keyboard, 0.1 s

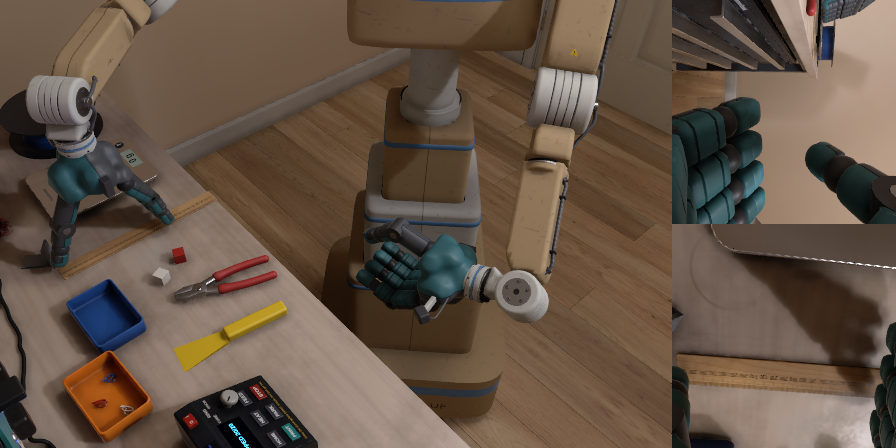R -418 792 806, 0 100 0, 71 0 70, 156, tips 0 -96 180, 43 93 184, 14 93 184, -14 93 184, -43 93 184. L 66 834 780, -80 19 56, -16 -98 11, 36, tips 0 32 180, 43 -29 183, 14 -29 183, -14 -29 183, -43 -29 183. Camera 1613, -1 70 71, 100 1 0

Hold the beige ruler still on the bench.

R> f3
